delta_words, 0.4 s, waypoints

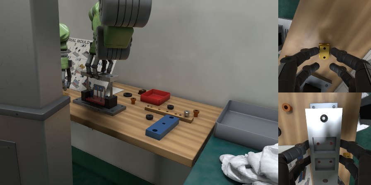R -159 235 923, -1 100 0, -52 0 -85, 51, tips 19 -33 146, 18 34 146, -18 34 147, -18 -33 146. L -355 330 1007, 0 100 0, 5 0 100, 21, tips 18 19 146, 18 -19 147, -18 -18 147, -18 19 146. Base. Camera 388, 2 32 95, 100 -7 0

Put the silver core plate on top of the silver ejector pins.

R right 1 down 8 ccw 1 close 15t500537485i500450475m500450475r500547478 L right 0 open 15t500506500i500492500m500493500r500506500 B500500500
